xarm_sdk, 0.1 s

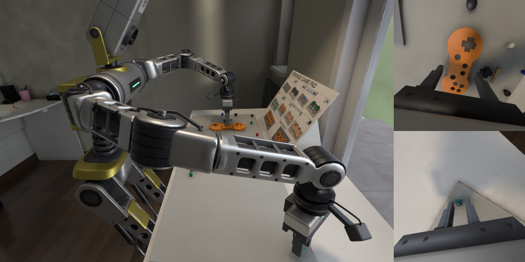R 559 -408 29, 0 0 -100, -75 -67 0, 26. L 454 260 53, 0 0 -100, 8 100 0, 74. Base. Camera 370 -725 470, -7 90 -43, 100 4 -7
right.set_servo_cartesian([559.5, -407.6, 29.2, -179.9, 0.1, -48.3])
right.set_gripper_position(199)
left.set_servo_cartesian([454.0, 260.1, 52.7, 179.9, 0.0, 175.7])
left.set_gripper_position(570)
base.move(0.0, 0.0, 0.0)

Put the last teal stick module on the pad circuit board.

right.set_servo_cartesian([559.8, -407.5, 23.3, -179.9, 0.1, -48.3])
base.move(-0.1, 0.0, 0.0)
